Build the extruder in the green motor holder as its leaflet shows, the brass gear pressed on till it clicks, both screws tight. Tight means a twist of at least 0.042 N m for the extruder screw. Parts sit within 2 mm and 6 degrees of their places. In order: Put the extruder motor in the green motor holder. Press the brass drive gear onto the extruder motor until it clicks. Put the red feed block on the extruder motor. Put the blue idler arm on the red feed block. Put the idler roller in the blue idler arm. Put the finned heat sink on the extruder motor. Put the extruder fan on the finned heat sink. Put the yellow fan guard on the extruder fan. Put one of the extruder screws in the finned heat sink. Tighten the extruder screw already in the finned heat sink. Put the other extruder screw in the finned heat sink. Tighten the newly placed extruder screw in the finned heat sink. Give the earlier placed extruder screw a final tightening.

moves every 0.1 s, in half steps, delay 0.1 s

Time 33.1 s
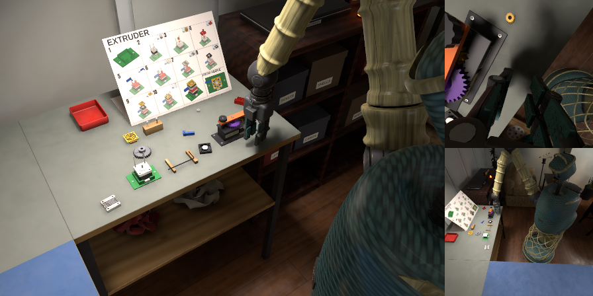C543 R533714489500600500574500433030e572545463

R502486502500508500500
R505478505500520500500
R506478511500534502500
R509484514502548502500
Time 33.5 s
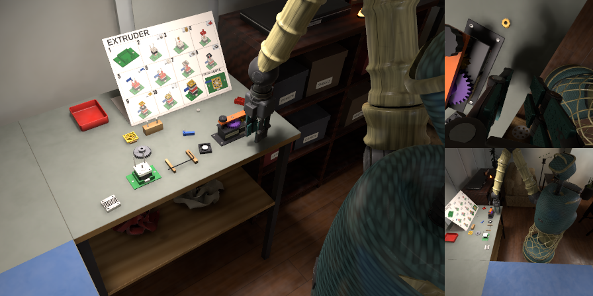C543 R533711490500600500567500426030e574544462

R512486520502562502500
R513484524503572504500
R515482523503574504500
R517480523501576504500
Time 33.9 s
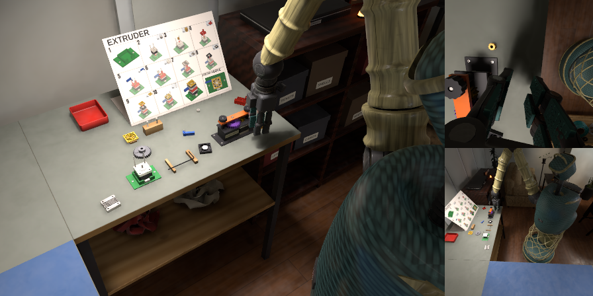C543 R536707495499600502524502403030e572541456

R515482523501576504500
R514482526501574506500
R515484523501574506500
R515482523501576506500
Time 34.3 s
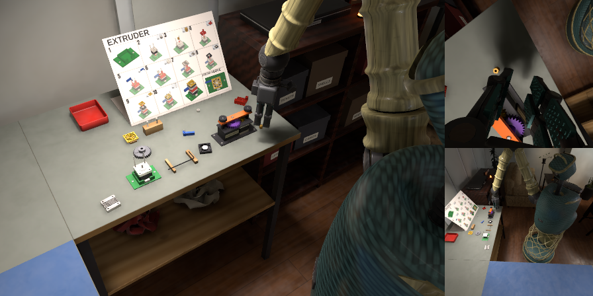C543 R539703500497600504467503405030e569539450

R515482523501576504500
R515482523499576504500
R515484523499574504500
R516484525497574505500
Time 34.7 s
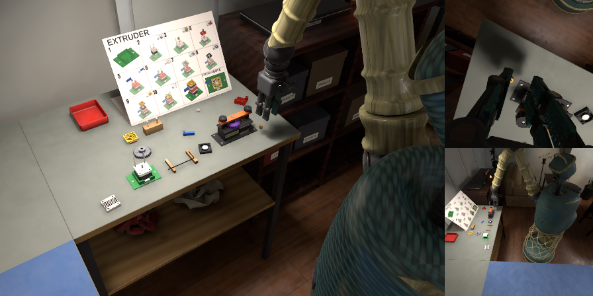C543 R543700505497600505421501439030e563538445

R515482523496574503500
R515482523496576503500
R515484521496576503500
R515484521495574503500
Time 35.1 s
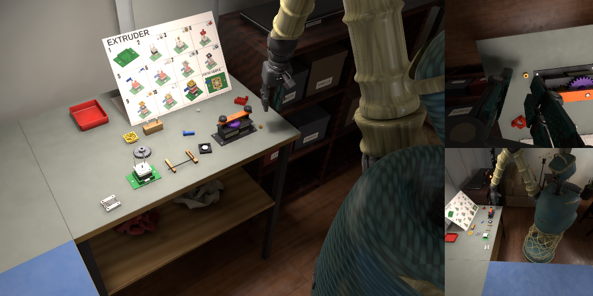C543 R546696511498600504400498499030e551540439

R515484523494574501500
R515484523496574501500
R513492524498574500500
R515504521498572500500
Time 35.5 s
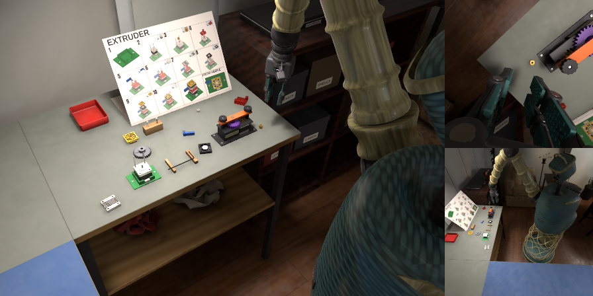C543 R549692516499600502412498547030e541543436

R514532519496564501500e437544523
R512556516498552500500e450548543
R506574511500534500500e473544557
R505580505500518500500e493536563
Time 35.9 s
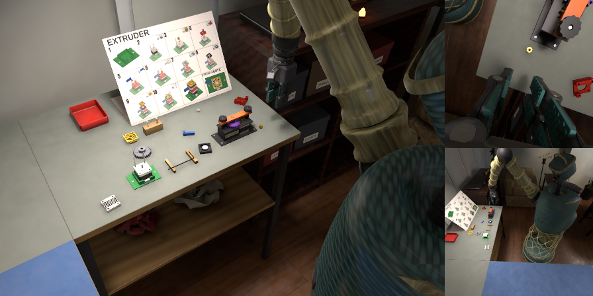C543 R552703520500600500443500582030e528554444

R504566501500508500500e501528555
R502546500e506518540
R500524498e506508521
Re504502507
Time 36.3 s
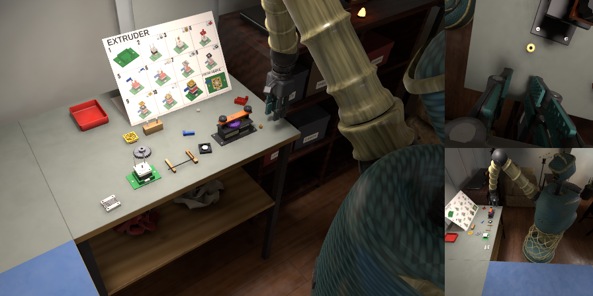C543 R552714520500600500446500584030e528559453

hold
hold
R488508492
R477516486
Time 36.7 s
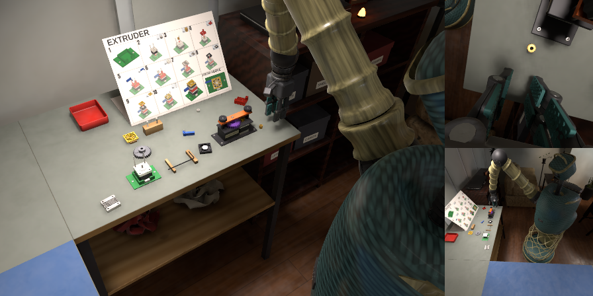C543 R551715520500600500446500584030e528559453

R472522481
R471522479
R474518481
R479514486
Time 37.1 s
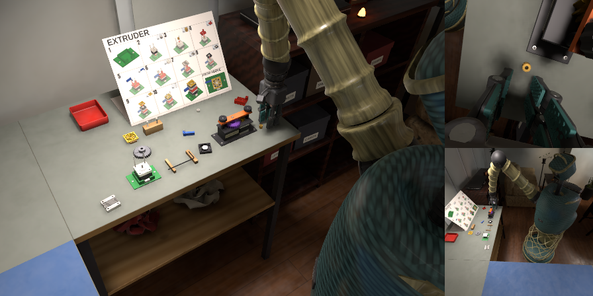C543 R546719516500600500445500584030e525561453

R488508492
hold
hold
R500498498500500500470
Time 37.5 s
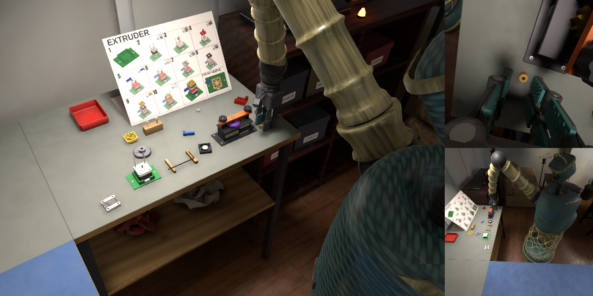C543 R544721515500600501446500584030e524561453

hold
hold
R502500500
hold
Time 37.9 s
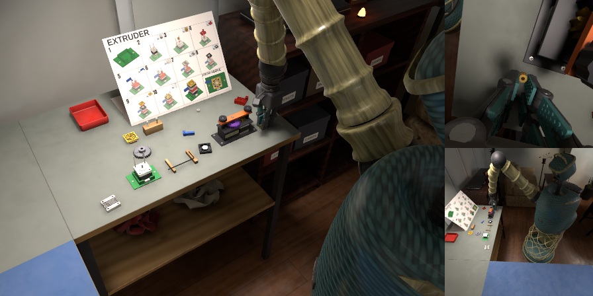C543 R544720515500600501446500584011e524561453

hold
hold
R500478500
R500454500
R500436498
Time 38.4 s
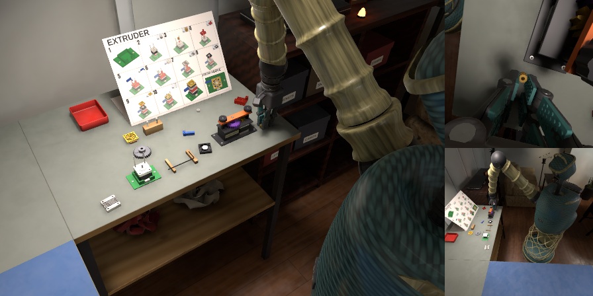C543 R544718515500600500445500584011e524559449

R499430496
R498428498500498500500
R493428497500492500500
R485434489502478502500
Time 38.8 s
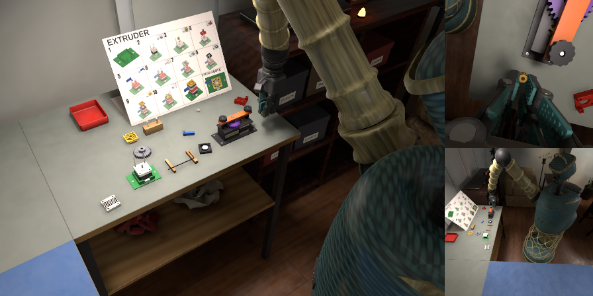C543 R544705515500600501445499584011e524555439

R476448481507464503500
R466472474511452504500
R459492470513442503500e557460480
R457500468515436503500e563464491
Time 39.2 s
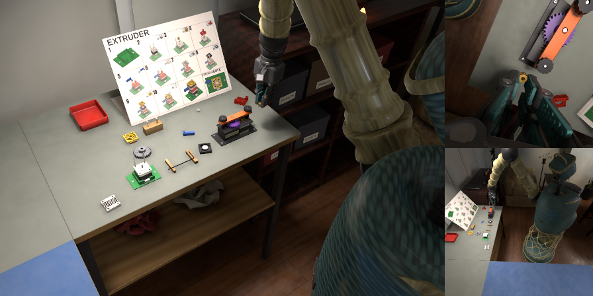C543 R539694511497600505426494567011e531546429

R454502467517436503500
R454502467516436501500
R454502467516436499500
R454504467514436497500
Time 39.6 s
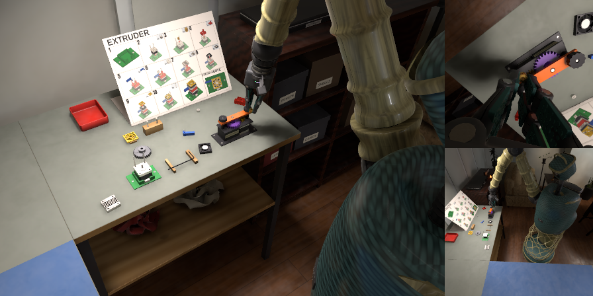C543 R529694505491599515404488524011e544539428

R454504465511436494500
R454504465509434492500
R453504463509434492500
R454504465509434494500
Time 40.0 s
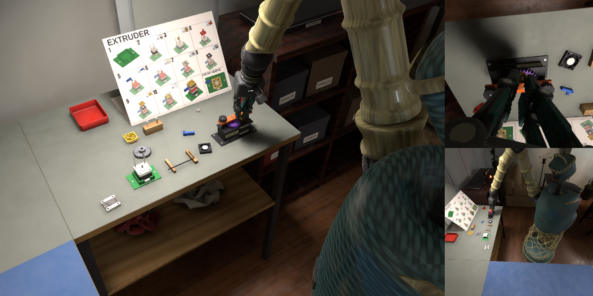C543 R518696497487597518406493468011e551537430

R454504465509434492500
R454504465509434492500
R453504463509436492500
R453504463511436494500
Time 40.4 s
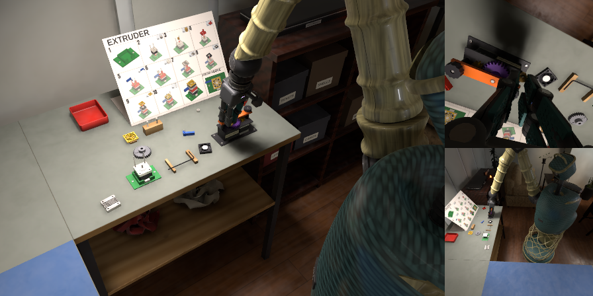C543 R508697489483597517433501426011e553537431

R454506465511434494500
R454506465511434492500
R456504464511436492500
R453504463513436493500
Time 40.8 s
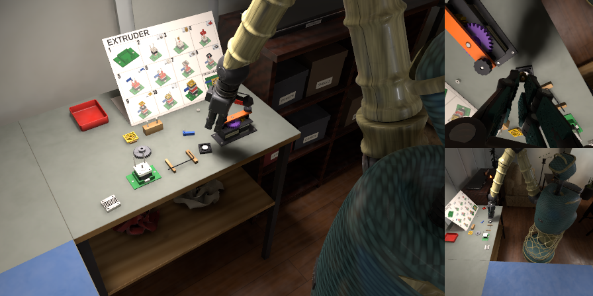C543 R499698483481597516471510405011e551537432

R453502463513434495500
R454504465513434493500
R454504465513436493500
R453506463513436495500
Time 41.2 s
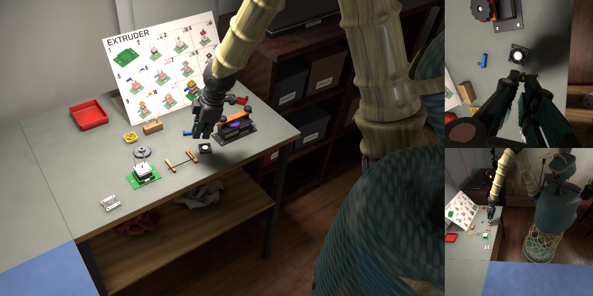C543 R488699475478596516526521406011e548539432

R455504462513436495500
R456504464515436493500
R454504465515434493500
R453504463515434493500
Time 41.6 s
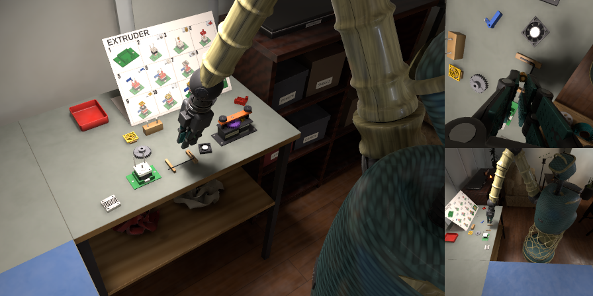C543 R479700468476596515563527428011e545540432

R456504464512436491500
R456504464510436488500e484514522
R456506466509438484500e487518535
R458506466506438480500e492526559
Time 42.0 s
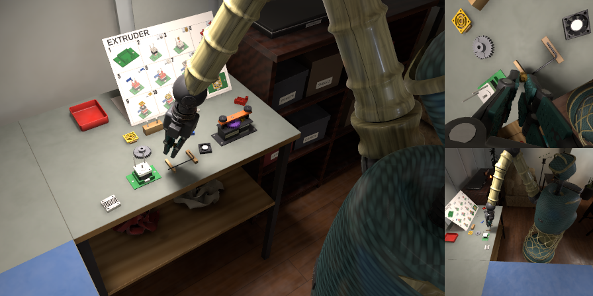C543 R468701460478597511594524475011e540544437

R460504467502438479500e495534575
R460504467497440478500e493542583
R460504467495442478500e487550584
R463504471496446482500e485550575
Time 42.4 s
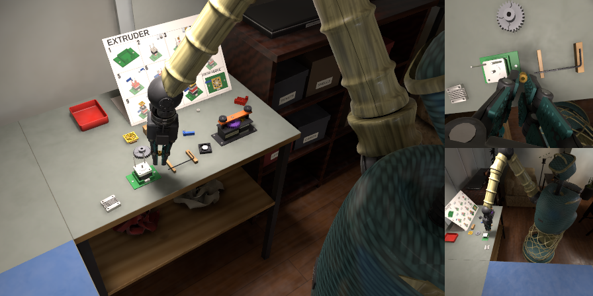C543 R459702453490599505597509521011e538552453

R468504474495452485500e484548561
R477502478496462489500
R485502485494474493500
R492500491497488496500
